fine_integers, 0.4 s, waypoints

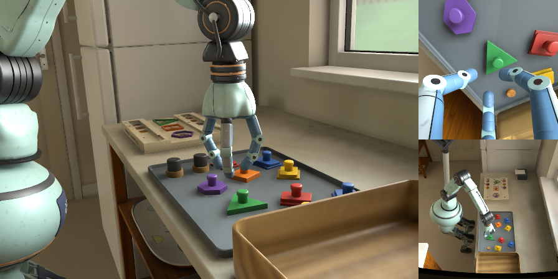R 329 -324 90, 0 1 -100, 47 -88 -1, 37, tips 0 -27 146, 23 13 146, -23 13 146. Base. Camera 43 -945 321, 36 90 -26, 92 -38 -5
32922,-32435,9048,-30407,-7529,5,3696,0,-2673,14627,2269,1345,14639,-2267,1340,14644,0,0,0

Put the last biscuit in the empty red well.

33152,-42397,7205,-31372,88,38,3698,0,-2682,14626,2275,1357,14634,-2271,1353,14639,5,-1,0
